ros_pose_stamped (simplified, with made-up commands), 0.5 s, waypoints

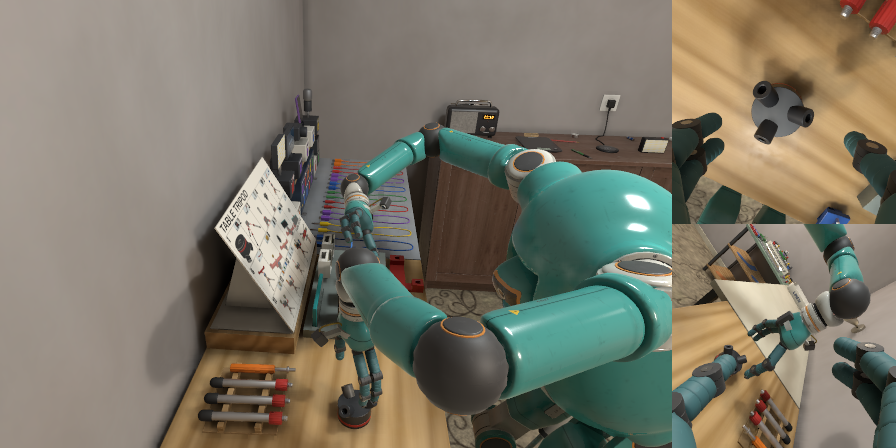R 449 -65 252, -13 98 -17, 48 22 85, 81, tips 0 -49 146, 12 49 147, -12 49 147. L 458 139 103, 0 1 -100, 49 -87 -1, 101, tips 0 60 146, 12 -59 147, -12 -59 147. Base. Camera 453 751 747, 6 -88 -47, -100 -8 1
right_pose: {position: {x: 0.4493, y: -0.0648, z: 0.2524}, orientation: {x: -0.149, y: -0.752, z: -0.608, w: 0.209}}
right_gripper: {position: 0.0811}
right_thumb: {thumb_x: 0.0000, thumb_y: -0.0494, thumb_z: 0.1462}
right_index: {index_x: 0.0115, index_y: 0.0488, index_z: 0.1471}
right_middle: {middle_x: -0.0115, middle_y: 0.0488, middle_z: 0.1471}
left_pose: {position: {x: 0.4583, y: 0.1385, z: 0.1035}, orientation: {x: -0.967, y: -0.254, z: -0.001, w: 0.006}}
left_gripper: {position: 0.1014}
left_thumb: {thumb_x: 0.0000, thumb_y: 0.0598, thumb_z: 0.1459}
left_index: {index_x: 0.0115, index_y: -0.0587, index_z: 0.1467}
left_middle: {middle_x: -0.0115, middle_y: -0.0587, middle_z: 0.1467}
base: {forward: 0.0000, left: 0.0000, turn_left: 0.000}

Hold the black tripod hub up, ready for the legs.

right_pose: {position: {x: 0.4488, y: -0.0643, z: 0.2528}, orientation: {x: -0.149, y: -0.752, z: -0.608, w: 0.209}}
right_gripper: {position: 0.0894}
right_thumb: {thumb_x: 0.0000, thumb_y: -0.0545, thumb_z: 0.1462}
right_index: {index_x: 0.0115, index_y: 0.0527, index_z: 0.1471}
right_middle: {middle_x: -0.0115, middle_y: 0.0527, middle_z: 0.1471}
left_pose: {position: {x: 0.4557, y: 0.1382, z: 0.0735}, orientation: {x: -0.968, y: -0.250, z: -0.001, w: 0.006}}
left_gripper: {position: 0.1023}
left_thumb: {thumb_x: 0.0000, thumb_y: 0.0602, thumb_z: 0.1458}
left_index: {index_x: 0.0115, index_y: -0.0593, index_z: 0.1465}
left_middle: {middle_x: -0.0115, middle_y: -0.0593, middle_z: 0.1465}
base: {forward: 0.0000, left: -0.0001, turn_left: 0.000}
